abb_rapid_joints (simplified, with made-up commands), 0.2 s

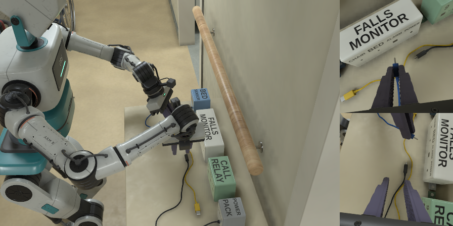R joints 76 47 -63 76 100 -93 -66, 536 -240 120, -3 43 -90, 100 7 0, 32. L joints 65 0 -64 85 39 -94 49, 539 -86 82, 43 -16 -89, -34 -94 0, 11. Torso joints 273. Base. Camera 487 -1132 1026, 2 77 -64, 100 -6 -4
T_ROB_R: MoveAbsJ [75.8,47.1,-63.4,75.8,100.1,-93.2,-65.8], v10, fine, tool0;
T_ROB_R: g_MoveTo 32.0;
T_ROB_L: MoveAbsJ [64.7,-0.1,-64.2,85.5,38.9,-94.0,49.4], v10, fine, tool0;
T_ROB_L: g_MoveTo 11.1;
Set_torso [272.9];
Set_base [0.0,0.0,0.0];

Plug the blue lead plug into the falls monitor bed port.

T_ROB_R: MoveAbsJ [75.8,47.1,-63.3,75.9,100.0,-93.2,-65.8], v10, fine, tool0;
T_ROB_L: MoveAbsJ [64.6,-2.1,-64.1,81.8,35.3,-95.6,56.0], v100, fine, tool0;
T_ROB_L: g_MoveTo 0.0;
Set_base [-0.2,0.0,0.0];
